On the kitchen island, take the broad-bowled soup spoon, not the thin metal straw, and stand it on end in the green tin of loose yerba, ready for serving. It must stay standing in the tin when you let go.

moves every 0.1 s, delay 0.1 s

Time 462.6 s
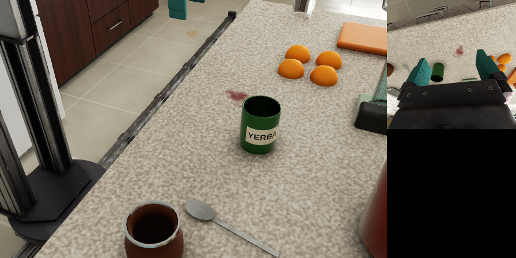C540 R497591464500600500540500592094e474542474

hold
R503500498500503499500
R507500494500507497500
R513500487500513494500
R519499481500518492497
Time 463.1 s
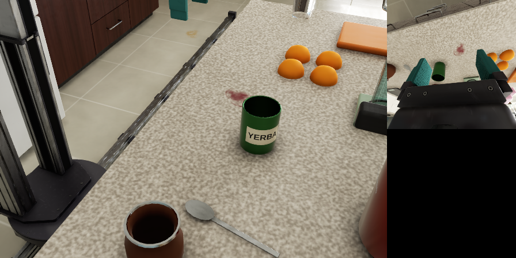C540 R498591463503600500546499589094e474542473

R524499476500524490500
R527498471501528489494
R527497468502531488500
R527496465503532487496
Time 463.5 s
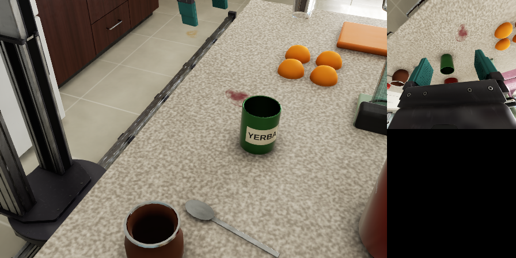C540 R508590453515599498572490569088e477542466

R525495465503532487500
R523495465504532487495
R522494464505531487500
R520494462506531487496
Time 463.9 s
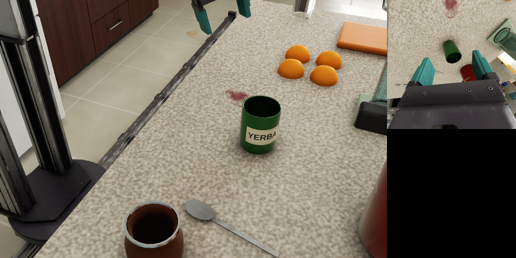C540 R518589440530595493591473531079e481542456

R519494461507532487500
R517494460508531488495
R515493460508531488500
R513493459509531488495
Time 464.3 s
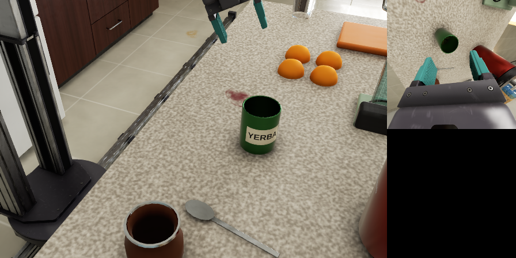C540 R525586424541590488590457488070e484542445

R511493459510531488500
R510493458510530488496
R508493457511530488500
R506494457511530488500
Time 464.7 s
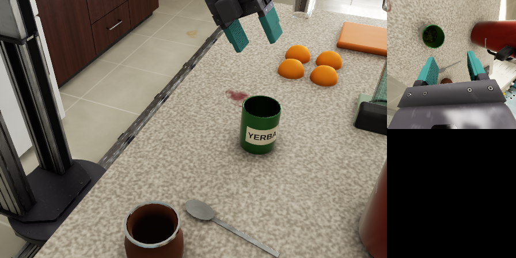C540 R530584408549585481569449448061e486542433

R504494457512530487500
R503494457512529488496
R501494456513529488500
R500495456513529488500
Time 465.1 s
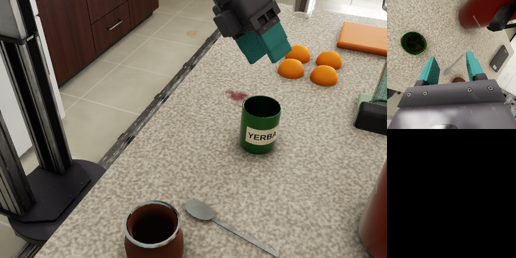C540 R531581391553581475533453418057e486542421

R497496456513529488500
R496496456513529488500
R494497456514528488500
R493498456514528488500
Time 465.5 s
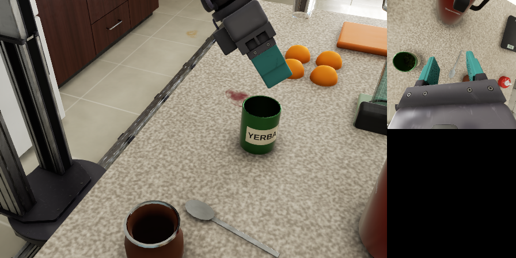C540 R530580373554578468490468406057e486542408

R491498458514526488500
R491499463512524490500
R491499470510520492500
R493499477508515494500
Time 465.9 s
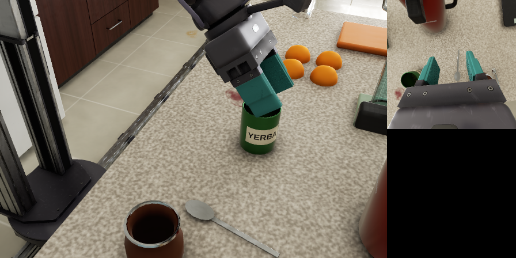C540 R528579359554576464458488410057e484542395

R495499483506511495500
R497500489504507497500
R498500495
R499500498500501500500
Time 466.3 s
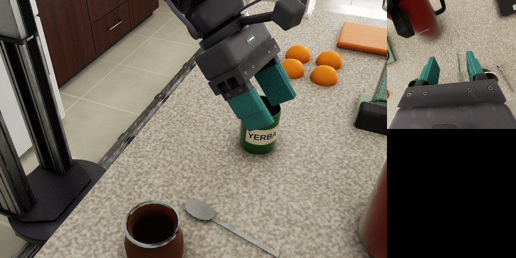C540 R525579351553576462443500418057e483542389

hold
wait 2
R500501500
R500505500e500505500
R500511500e500511500
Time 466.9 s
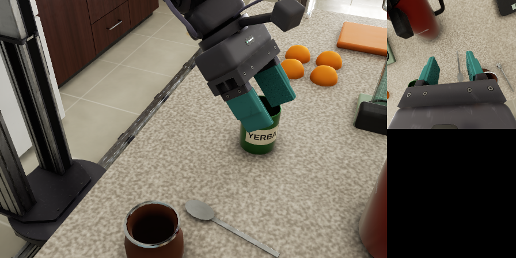C540 R525579351553576462442500418057e483542388

R500517500e500517500
R500522500e500521500
R500526500e501524499
R500531500e502525498
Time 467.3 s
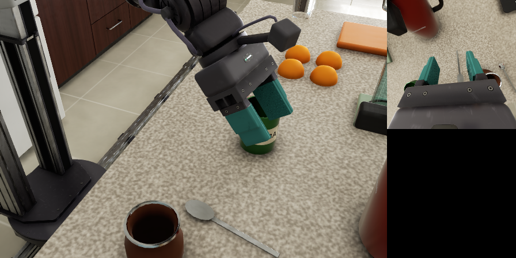C540 R525586351553576462442500418057e483548388

R500532500e503525498
R500530500e502524499
R500529500e501524500
R500529500499500498500e501524500
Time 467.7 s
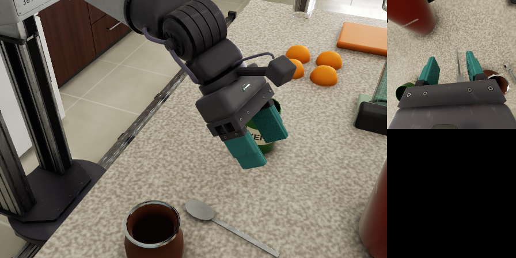C540 R525597351552577463442500418057e484558388

R500529500e501524500
R500529500e500525500
R500528500e500524500
R500529500e501525500
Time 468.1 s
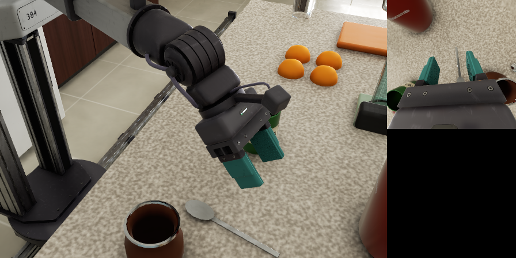C540 R525607351552577463442500418057e484568388

R500529500e501524500
R500528500e500524500
R500529500e500525500
R500528500e500524500
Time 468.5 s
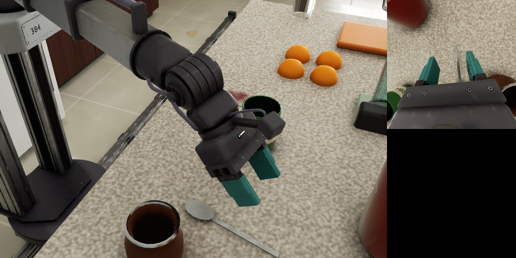C540 R525617351552577463442500418057e484578388

R500529500e501524500
R500528500e500525500
R500528500e501524500
R500527500e500524501
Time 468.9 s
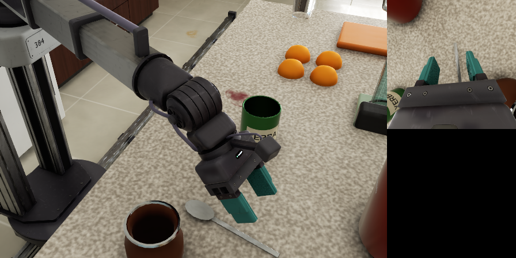C540 R525627351552577463442500418057e484588388

R500523500e499524502
R500517500e498519502
R500510500e499511501
hold
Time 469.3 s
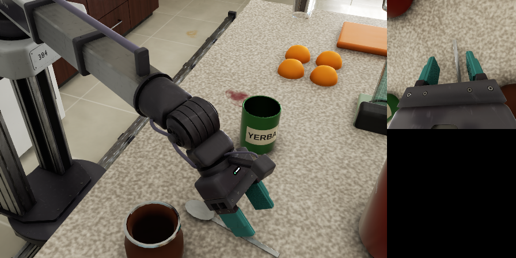C540 R525635351553576462442500418057e483597388

hold
hold
R503504497502500503496
R506508493505501506485
R511512487507501509500
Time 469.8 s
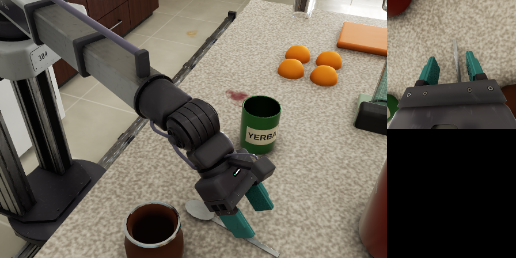C540 R525636351553576463442500418057e484598388

R513513484508501511481
R511513486508500512500
R507512491508500511500
R503509496507500510500
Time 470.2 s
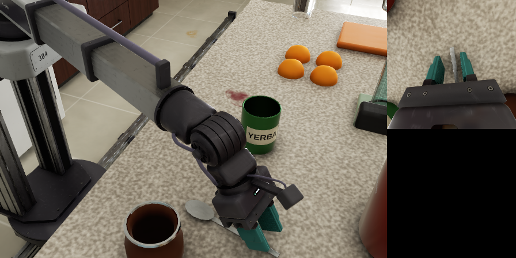C540 R530640345541586470441500419035e494598379

R501507499506500508500
R500504500504500505500
R500502500502500503500
hold
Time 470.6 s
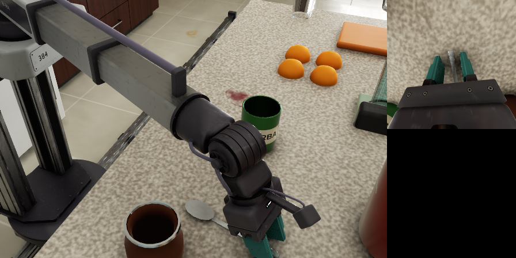C540 R531643344531592477441500419035e499598374

R500501500
hold
hold
R500501500501500501465
hold
